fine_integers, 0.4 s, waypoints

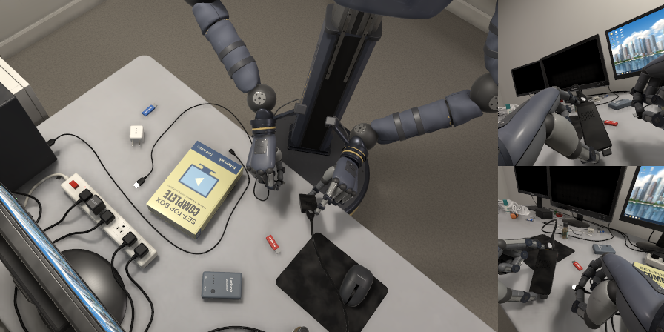R 396 -151 67, 30 46 -83, 95 -23 21, 0, tips 18 34 107, 19 54 109, 6 45 64, -10 43 57, -21 41 52. L 429 -56 71, 60 -52 -60, -74 -6 -67, 61, tips 15 5 124, 15 -97 125, 7 -45 63, -10 -43 56, -22 -42 51. Base. Camera 880 -230 1028, -48 0 -88, -14 99 7
39603,-15096,6745,-21922,-18299,-8190,33,1771,3412,10674,1877,5430,10851,647,4459,6370,-972,4254,5726,-2149,4123,5208,42868,-5557,7078,-17561,20559,-13272,6117,1468,511,12444,1465,-9682,12498,661,-4528,6283,-989,-4284,5583,-2199,-4192,5094,0,0,0

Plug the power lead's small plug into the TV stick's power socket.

37786,-14375,8544,-19294,-20498,-9562,30,1791,4002,10380,1925,4850,10551,642,4461,6361,-1022,4236,5744,-2116,4125,5253,42865,-5565,7095,-17546,20549,-13279,4575,1626,-2918,12527,1684,-6518,12503,662,-4537,6285,-996,-4300,5550,-2164,-4198,5108,-3,-1,-1
